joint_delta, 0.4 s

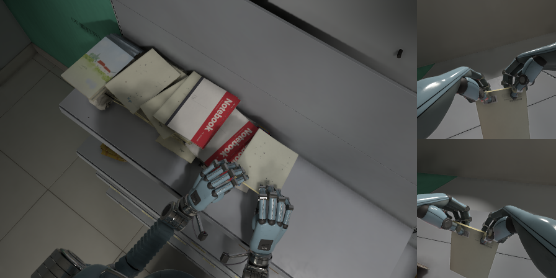R joints 4 18 -17 119 -164 -12 -164, 496 -49 195, 79 59 -19, 25 -3 97, 4, tips 16 78 126, 25 100 127, 6 97 127, -11 94 123, -28 96 106. L joints -1 -5 -11 116 138 -22 -135, 489 22 200, 91 -41 -11, -10 5 -99, 2, tips 16 -84 125, 25 -102 128, 7 -102 127, -11 -102 123, -27 -100 106. Torso joints 524. Camera 200 -104 1192, 30 25 -92, 63 -78 0

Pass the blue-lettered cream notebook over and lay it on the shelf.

R502500503505501507501496t501514494i498491497m500494497r500498499l500499500 L506520486503556517453527t500520503i500481499m500485501r500482500l500481500
